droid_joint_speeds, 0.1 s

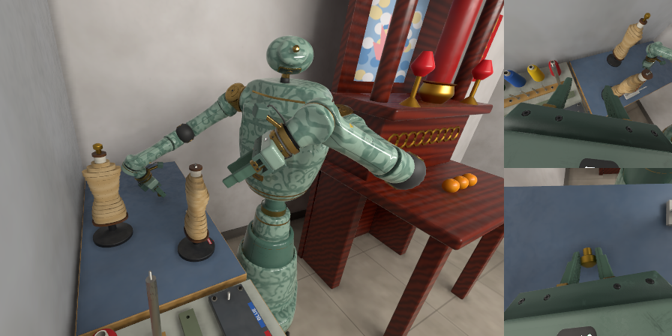R joints 41 39 -45 62 114 -139 -114, 380 -390 835, -54 2 -84, 3 100 0, 27. L joints 76 62 -50 103 120 -78 10, 537 245 1236, 48 -59 -64, -77 -63 1, 58. Torso joints 405. Base. Camera 888 606 1485, -69 -60 -42, -68 73 8

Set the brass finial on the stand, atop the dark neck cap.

[-0.20, 0.25, 0.17, 0.52, -0.07, 0.35, 0.25, 0.78, 0.00, 0.01, 0.00, 0.02, 0.00, 0.00, 0.01, 0.47, 0.000, 0.000, 0.000, 0.00]
